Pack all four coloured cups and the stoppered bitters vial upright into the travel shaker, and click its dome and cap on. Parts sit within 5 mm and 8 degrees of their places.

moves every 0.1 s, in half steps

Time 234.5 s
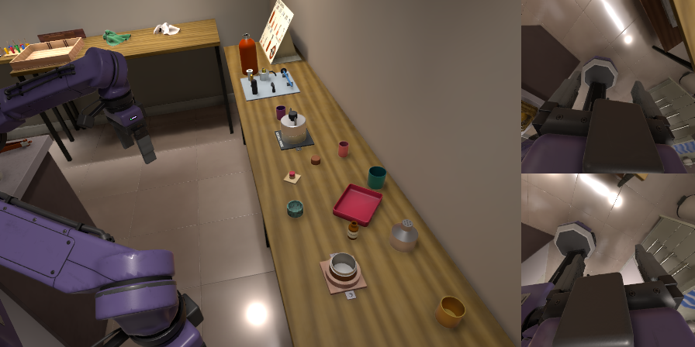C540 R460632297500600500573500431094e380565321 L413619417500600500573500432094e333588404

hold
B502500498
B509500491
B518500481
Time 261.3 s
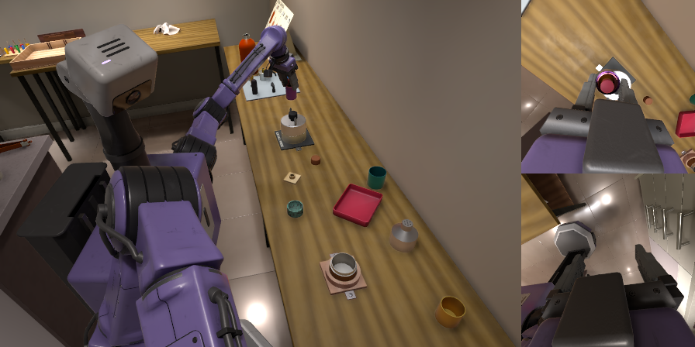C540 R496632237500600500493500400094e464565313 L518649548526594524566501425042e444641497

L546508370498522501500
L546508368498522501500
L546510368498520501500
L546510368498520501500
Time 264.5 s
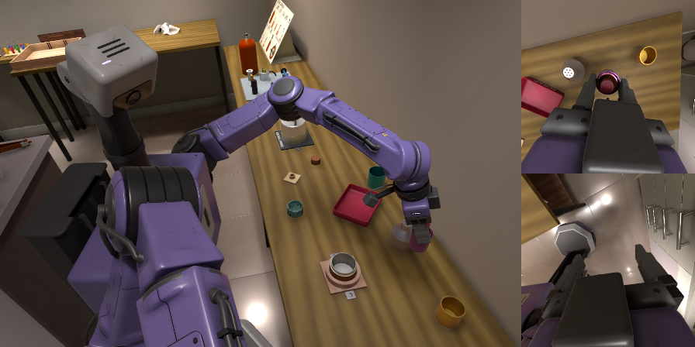C540 R496632237500600500493500400094e464565313 L580661370532594492475500403042e509604443

L543514372499518498500e531532375
L543518373499518498500e523540369
L539530383499518498500e515550371
L535542396498518499500
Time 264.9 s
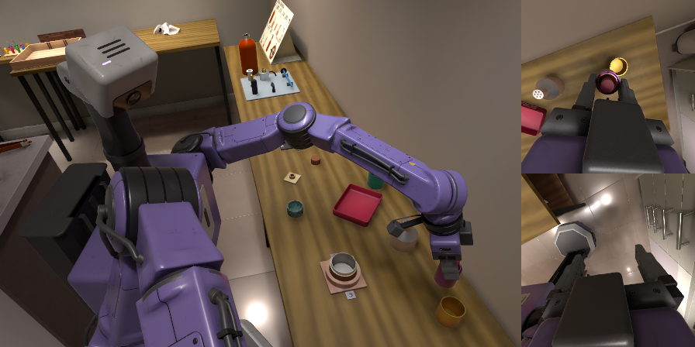C540 R496632236500600500493500400094e464565313 L587664349531594488464500407042e513611421

L523546429499514498500
L513540459
L506524484
hold
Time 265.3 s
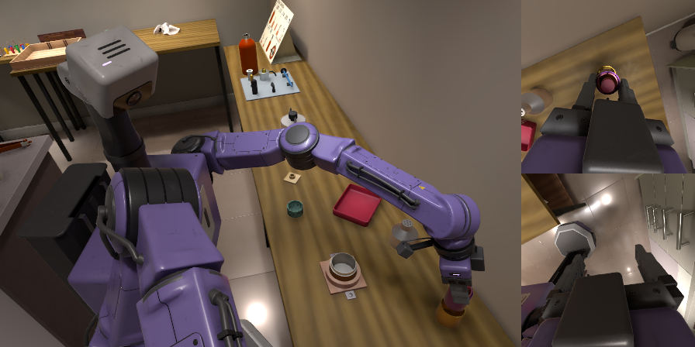C540 R496632236500600500493500400094e464565313 L590671342531594487460500408042e513617409

hold
L500500500
hold
L500502500
L501508502
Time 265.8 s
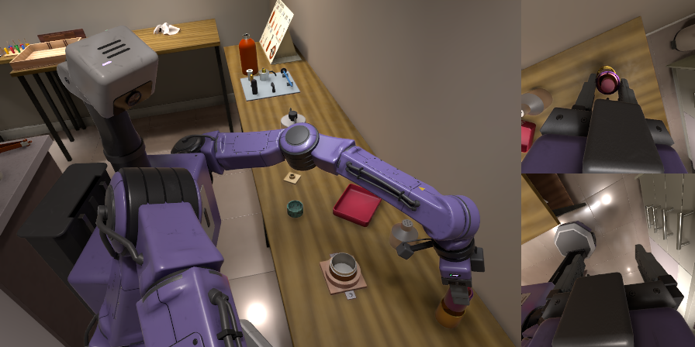C540 R496632236500600500493500400094e464565313 L590671342531594487460500408042e513618409

L501514502
L501520502
L500524500
L500536500
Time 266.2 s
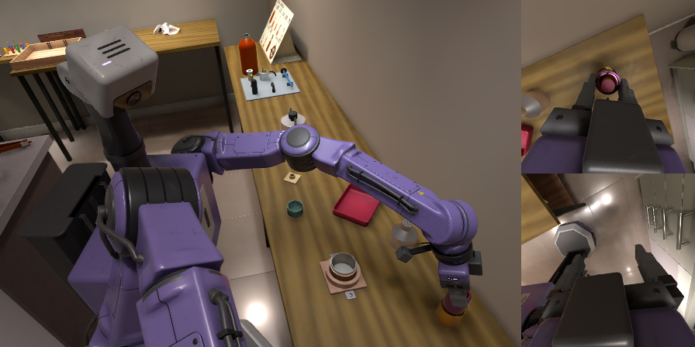C540 R496632236500600500493500400094e464565313 L590675342531594487460500408042e513619409

L498546501
L498552501
L500550500
L500538500
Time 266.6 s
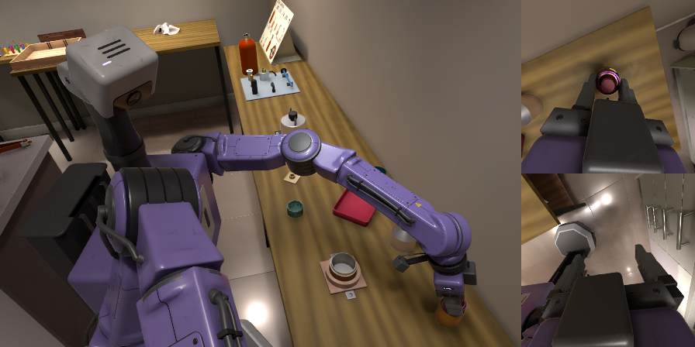C540 R496632236500600500493500400094e464565313 L590684342531594487460500408042e514622409

L498526501500500500517
hold
hold
hold
L500502500
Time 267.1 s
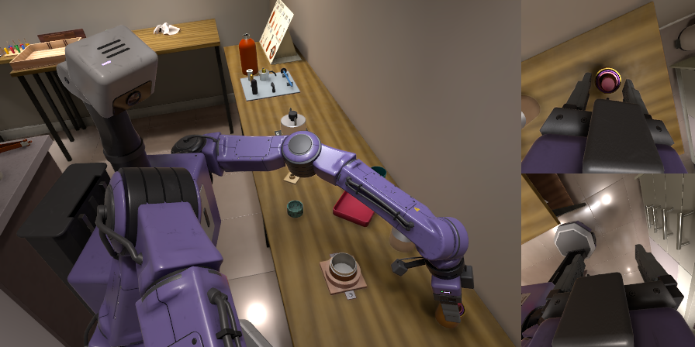C540 R496632236500600500493500400094e464565313 L590686342531594487460500408059e514624409

L502506499
L502512499
hold
L500508500
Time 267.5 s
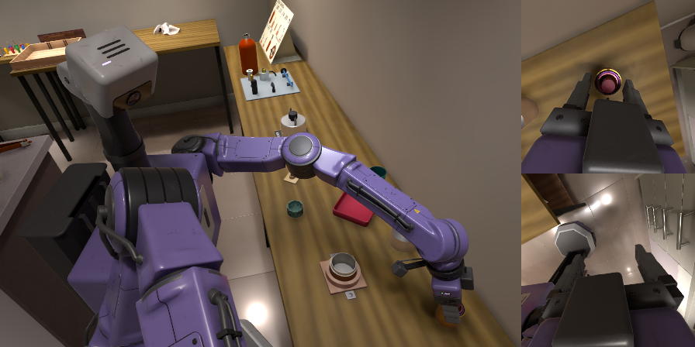C540 R496632236500600500493500400094e464565313 L590688342531594487460500408059e514624408

hold
L500502500500500500485
hold
hold
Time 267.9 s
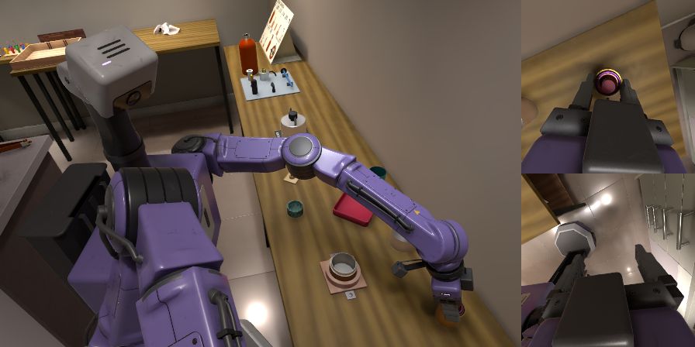C540 R496632236500600500493500400094e464565313 L590688342531594487460500408049e514625408

L500500500498500501492
L500498500e502506506
L500488500
L499470502
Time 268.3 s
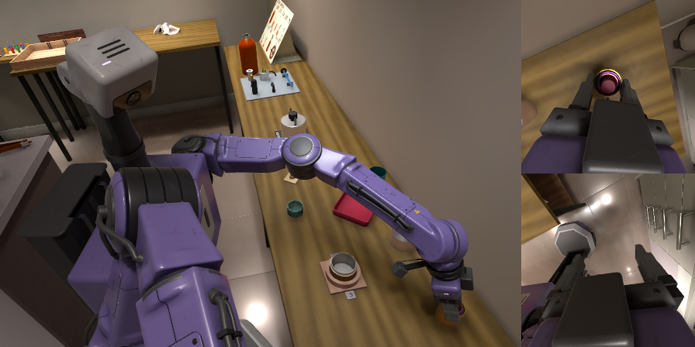C540 R496632236500600500493500400094e464565313 L590688342531594486460499408049e514625409

L498440509
L497412518
L496396538e500446544
L494396560e498446567
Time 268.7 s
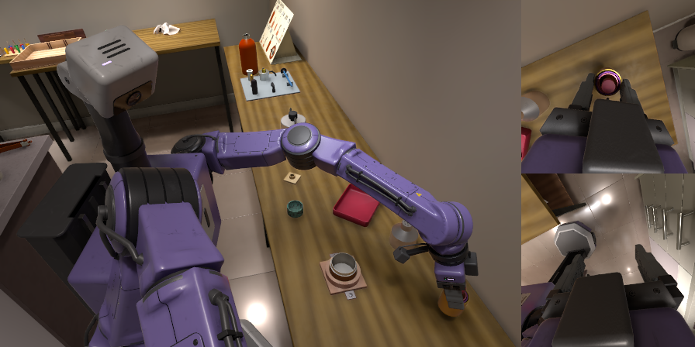C540 R496632236500600500493500400094e464565313 L590675344531594486460499408049e514618413

L494414587e497450590
L491436607500500500500e493456606
L491462621e489470615
L489480628e483482617
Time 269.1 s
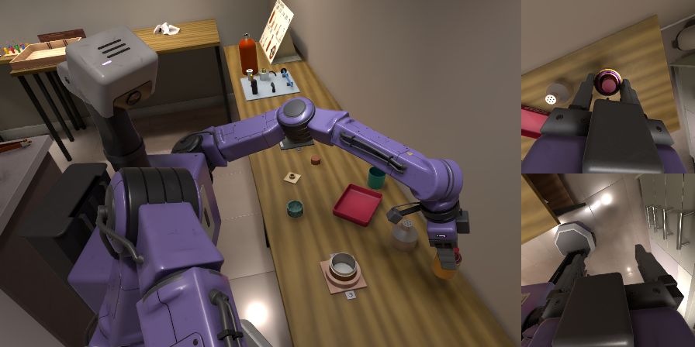C540 R496632236500600500493500400094e464565313 L588663361531594486460500408049e513610430

L489492630e478494614
L489498630e471498610
L489498630e467502603
L489500630e463506598
